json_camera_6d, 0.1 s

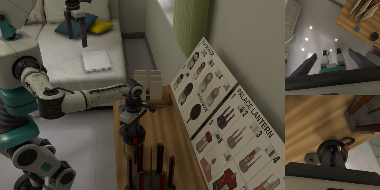R -35 191 1210, 0 83 56, -55 47 -69, 13. L -335 -281 1461, 0 83 56, 65 42 -63, 128. Base. Camera 926, 0 -83 -56
{"right": {"position": [-0.035, 0.191, 1.210], "rotation": [0.837, 0.306, -0.454, -0.548, 0.471, -0.691], "gripper": 0.013}, "left": {"position": [-0.335, -0.281, 1.461], "rotation": [0.756, -0.365, 0.543, 0.655, 0.423, -0.627], "gripper": 0.128}, "base": [0.000, 0.000, 0.000]}

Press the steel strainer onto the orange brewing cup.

{"right": {"position": [-0.035, 0.189, 1.209], "rotation": [0.838, 0.309, -0.449, -0.545, 0.471, -0.693], "gripper": 0.000}, "left": {"position": [-0.334, -0.281, 1.460], "rotation": [0.756, -0.365, 0.543, 0.654, 0.424, -0.626], "gripper": 0.128}, "base": [0.000, 0.000, 0.000]}
